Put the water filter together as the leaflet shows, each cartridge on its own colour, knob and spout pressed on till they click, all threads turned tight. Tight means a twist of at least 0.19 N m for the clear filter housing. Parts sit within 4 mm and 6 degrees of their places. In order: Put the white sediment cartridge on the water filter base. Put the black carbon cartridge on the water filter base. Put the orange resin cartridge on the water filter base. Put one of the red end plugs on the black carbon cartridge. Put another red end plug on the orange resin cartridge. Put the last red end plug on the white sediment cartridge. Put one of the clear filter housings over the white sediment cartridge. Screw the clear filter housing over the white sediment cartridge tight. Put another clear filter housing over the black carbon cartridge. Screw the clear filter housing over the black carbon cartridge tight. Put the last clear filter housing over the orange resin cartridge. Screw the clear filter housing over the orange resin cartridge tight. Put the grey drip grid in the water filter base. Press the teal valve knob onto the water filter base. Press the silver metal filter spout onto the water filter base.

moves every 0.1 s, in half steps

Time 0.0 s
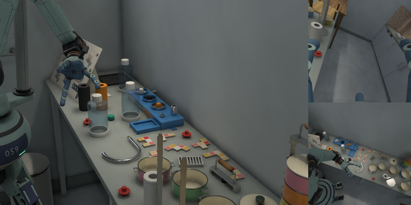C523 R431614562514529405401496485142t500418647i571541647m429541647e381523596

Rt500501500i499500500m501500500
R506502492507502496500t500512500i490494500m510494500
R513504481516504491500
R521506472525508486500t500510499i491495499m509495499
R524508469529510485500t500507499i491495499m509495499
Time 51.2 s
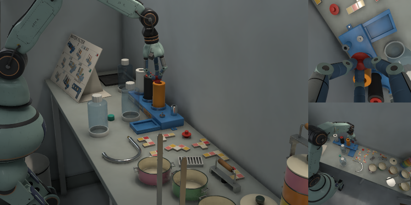C523 R503633651512599501417509555010t500487646i513508646m491505646e415536633

R517504608497476518500
R514512605497476518500
R508520586498478513500i485488490m514494492
R505524563501480510500
R503516535502488506500
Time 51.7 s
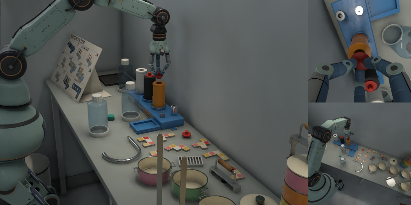C523 R505638674499600500407499537010t500487646i513508646m491505646e427550645

hold
hold
R499500498
hold
hold
R501516497501500497500
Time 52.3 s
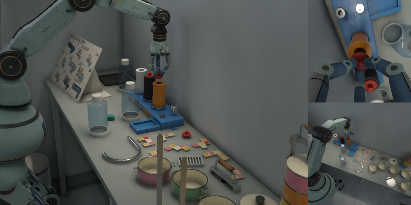C523 R505638674499600500407499536010t500487646i513508646m491505646e427551646

R501532497503500497500
R502534499503500497500
R502530499
R500526500
R500528500
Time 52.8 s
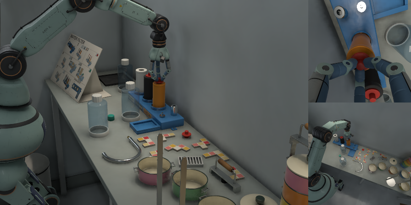C523 R506645673501600502407500536010t500487646i513508646m491505646e428551646

R501534502
R501534502
R501534502i485491492m514491491
hold
R501534502
hold
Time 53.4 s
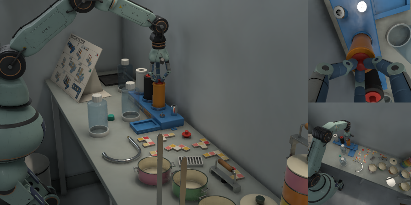C523 R506646673502600502407501537009t500488645i513508645m491506645e429552646

R501532502t500509496i488493495m511493494
R501522502t500503499i496497499m504498498
R501510502t500499500i501500500m499501500
R501494502t500497500i503502500m497502500
R502476499t500499500i500501500m500501500
R506456494503500495500t500499500i501501500m499501500
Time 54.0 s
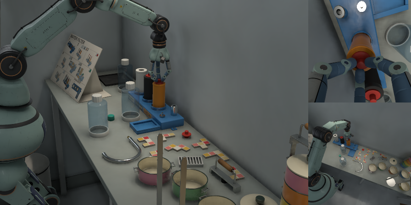C523 R506644674501600502407500536015t500485646i516510645m489507645e428551646

R513450481503502491500t500491500i508504500m490505500
R526464456504502480500t500490501i506503501m489506501
R540484433506502473500t500492501i505502501
R545508417504504472500t500496501m495502501
R545532410503504476500t500498500
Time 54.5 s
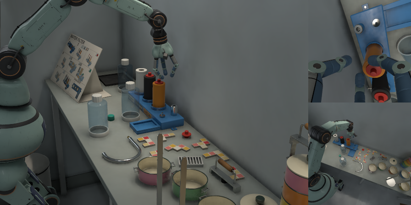C523 R515637660519598506409516539033t500475647i521513646m479512646e424544638

R548546412501502483500i501500500
R548550412497502490500m499501500
R541556410496502499500
R530558411496502508500
R525562412497502518500
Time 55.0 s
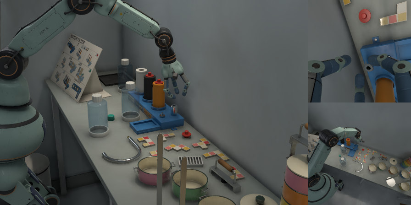C523 R526651636524597504411521540036t500474646i522513646m478513646e433552629

R523568415498500526500
R529568432498498528500
R533564452498496526500
R528556470496496520500
R520544485495496512500
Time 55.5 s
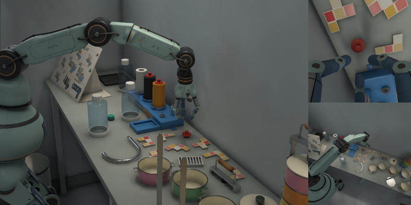C523 R533668620501600503407500538036t500474646i522513646m478513646e448582621

R511526494495498506500
hold
hold
hold
R499528498499500498500t500505500i496498500m504497500
